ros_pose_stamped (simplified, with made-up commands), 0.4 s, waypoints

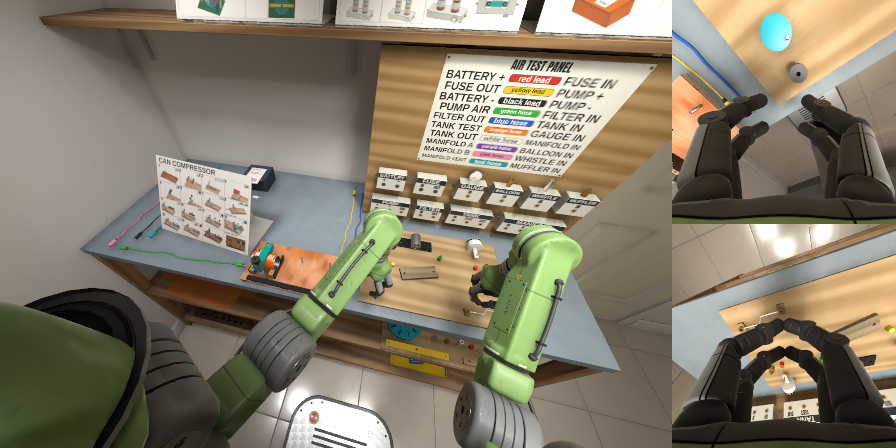R 467 -306 147, 12 -4 -99, 26 97 -1, 0, tips 18 -6 146, 18 7 146, -18 7 145, -18 -6 145. L 464 -5 104, 0 0 -100, -60 -80 0, 37, tips 19 27 147, 18 -26 147, -18 -26 146, -18 27 147. Base. Camera 110 16 744, 65 15 -74, 23 -97 0
right_pose: {position: {x: 0.4674, y: -0.3064, z: 0.1467}, orientation: {x: 0.131, y: 0.989, z: -0.013, w: 0.061}}
right_gripper: {position: 0.0000}
right_thumb: {thumb_x: 0.0185, thumb_y: -0.0063, thumb_z: 0.1457}
right_index: {index_x: 0.0184, index_y: 0.0068, index_z: 0.1461}
right_middle: {middle_x: -0.0184, middle_y: 0.0073, middle_z: 0.1454}
right_ring: {ring_x: -0.0184, ring_y: -0.0058, ring_z: 0.1454}
left_pose: {position: {x: 0.4639, y: -0.0049, z: 0.1037}, orientation: {x: -0.949, y: 0.314, z: 0.000, w: 0.001}}
left_gripper: {position: 0.0369}
left_thumb: {thumb_x: 0.0187, thumb_y: 0.0265, thumb_z: 0.1468}
left_index: {index_x: 0.0184, index_y: -0.0264, index_z: 0.1470}
left_middle: {middle_x: -0.0184, middle_y: -0.0263, middle_z: 0.1463}
left_ring: {ring_x: -0.0184, ring_y: 0.0265, ring_z: 0.1466}
base: {forward: 0.0000, left: 0.0000, turn_left: 0.000}

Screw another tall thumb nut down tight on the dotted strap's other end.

right_pose: {position: {x: 0.4664, y: -0.3060, z: 0.1476}, orientation: {x: 0.131, y: 0.989, z: -0.011, w: 0.060}}
right_thumb: {thumb_x: 0.0185, thumb_y: -0.0041, thumb_z: 0.1447}
right_index: {index_x: 0.0184, index_y: 0.0038, index_z: 0.1448}
right_middle: {middle_x: -0.0184, middle_y: 0.0046, middle_z: 0.1450}
right_ring: {ring_x: -0.0184, ring_y: -0.0031, ring_z: 0.1451}
left_pose: {position: {x: 0.4503, y: -0.0347, z: 0.0897}, orientation: {x: -0.989, y: 0.146, z: -0.001, w: 0.000}}
left_index: {index_x: 0.0184, index_y: -0.0263, index_z: 0.1471}
left_middle: {middle_x: -0.0184, middle_y: -0.0266, middle_z: 0.1464}
left_ring: {ring_x: -0.0184, ring_y: 0.0268, ring_z: 0.1473}
base: {forward: 0.0000, left: -0.0001, turn_left: 0.000}
